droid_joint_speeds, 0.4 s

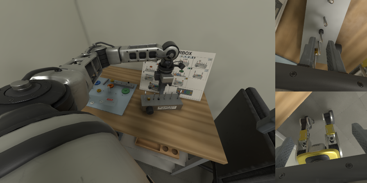R joints 110 34 -71 118 -60 107 -89, 300 -100 324, 0 0 -100, 0 -100 0, 110. L joints 80 51 -78 101 -95 95 8, 453 234 128, 0 0 -100, -67 -74 0, 22. Torso joints 438. Base. Head 45 43. Camera 99 59 466, 52 52 -68, 71 -71 0

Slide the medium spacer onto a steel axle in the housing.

[0.00, 0.00, 0.00, 0.00, 0.00, 0.00, 0.00, 0.00, 0.12, 0.28, 0.08, -0.10, 0.11, 0.14, -0.05, 0.80, 0.002, 0.000, 0.000, 0.000, 0.00, 0.00]
